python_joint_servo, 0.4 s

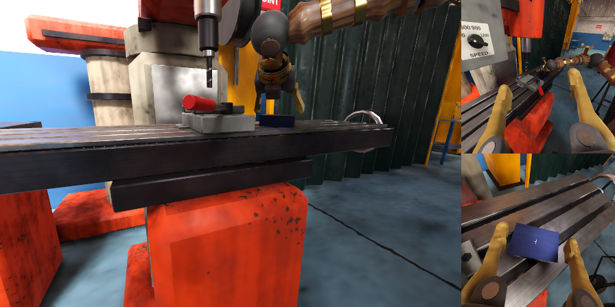R joints 118 43 60 93 56 81 97, 622 -379 1012, 56 -55 -62, -70 -71 0, 100. L joints 146 73 76 138 -86 -22 -126, 360 112 1260, 57 -82 -7, -77 -56 32, 100. Torso joints 323. Camera 173 -38 1017, 89 -40 -24, -41 -91 1
right.servo_j([2.053, 0.758, 1.048, 1.626, 0.975, 1.416, 1.701])
right.gripper.move(0.100)
left.servo_j([2.544, 1.278, 1.334, 2.411, -1.503, -0.385, -2.203])
left.gripper.move(0.100)
torso.move(0.323)

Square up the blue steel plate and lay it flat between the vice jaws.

right.servo_j([2.029, 0.760, 1.038, 1.619, 0.955, 1.393, 1.716])
left.servo_j([2.544, 1.278, 1.334, 2.411, -1.502, -0.385, -2.204])
